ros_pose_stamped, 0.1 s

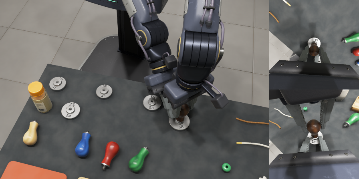R 505 425 26, 50 58 -64, 75 -66 0, 30. L 522 439 77, 1 1 -100, 82 -57 0, 34. Camera 923 481 721, -52 -23 -82, -41 91 0
right_pose: {position: {x: 0.5054, y: 0.4253, z: 0.0263}, orientation: {x: -0.824, y: -0.374, z: -0.386, w: 0.177}}
right_gripper: {position: 0.0298}
left_pose: {position: {x: 0.5221, y: 0.4394, z: 0.0768}, orientation: {x: -0.887, y: -0.462, z: -0.004, w: 0.002}}
left_gripper: {position: 0.0343}

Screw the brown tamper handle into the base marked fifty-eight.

right_pose: {position: {x: 0.5044, y: 0.4226, z: 0.0164}, orientation: {x: -0.829, y: -0.375, z: -0.378, w: 0.172}}
left_pose: {position: {x: 0.5203, y: 0.4393, z: 0.0756}, orientation: {x: -0.976, y: -0.217, z: 0.000, w: 0.005}}
left_gripper: {position: 0.0213}
